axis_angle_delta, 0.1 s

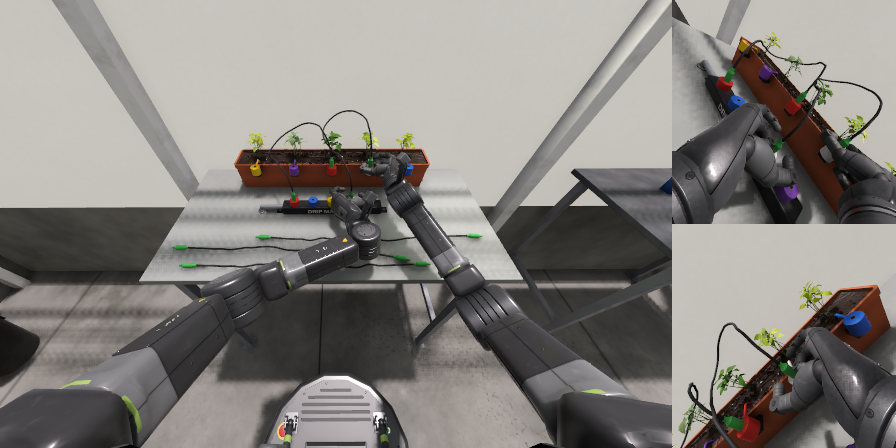R 739 -105 124, 66 74 -15, 75 -67 0, 29, tips 15 15 107, 17 74 107, 6 43 71, -10 40 66, -22 40 58. L 646 -56 74, 89 -39 -24, -40 -91 -1, 26, tips 17 -19 106, 16 -77 107, 6 -43 70, -10 -40 65, -21 -39 59. Base. Head 0 45. Camera 106 -2 532, 66 0 -75, 0 -100 0

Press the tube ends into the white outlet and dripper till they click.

right position: -2.7 -1.4 1.4; rotation: -0.90 0.32 0.30 5.0; gripper: 2.6; thumb: 0.1 0.4 -0.1; index: 0.0 0.1 0.0; middle: 0.0 0.0 0.4; ring: 0.0 0.0 0.1; little: 0.0 0.0 0.1
left position: -2.5 0.9 2.0; rotation: 0.78 0.44 -0.43 5.8; gripper: 2.5; thumb: 0.0 0.0 0.1; index: 0.0 0.1 0.1; middle: 0.0 0.0 0.4; ring: 0.0 0.0 0.1; little: 0.0 0.0 0.1
base: 0.0 0.0 0.0
